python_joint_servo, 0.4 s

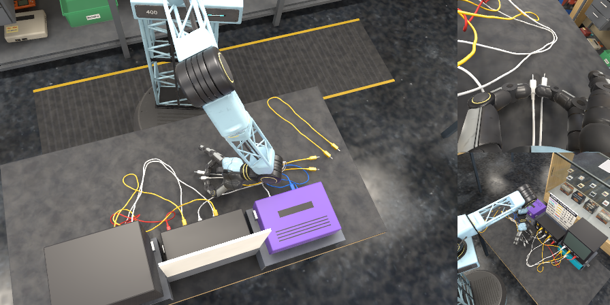R joints -12 81 25 89 112 -78 78, 596 129 24, -10 -77 -63, -99 0 16, 6, tips 0 -17 157, 30 109 169, 0 13 159, -30 109 169. Torso joints 765. Base. Camera 1095 138 1374, -41 5 -91, 0 100 6
arm.servo_j([-0.217, 1.414, 0.439, 1.549, 1.948, -1.357, 1.365])
arm.gripper.move(0.006)
arm.move_thumb(0.000, -0.017, 0.157)
arm.move_index(0.030, 0.109, 0.169)
arm.move_middle(0.000, 0.013, 0.159)
arm.move_ring(-0.030, 0.109, 0.169)
torso.move(0.765)
base.move(0.000, 0.000, 0.000)

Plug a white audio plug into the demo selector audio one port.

arm.servo_j([-0.209, 1.371, 0.447, 1.586, 1.960, -1.368, 1.363])
arm.gripper.move(0.000)
arm.move_thumb(0.000, -0.006, 0.151)
arm.move_index(0.030, 0.097, 0.176)
arm.move_middle(0.000, -0.006, 0.149)
arm.move_ring(-0.030, 0.104, 0.173)
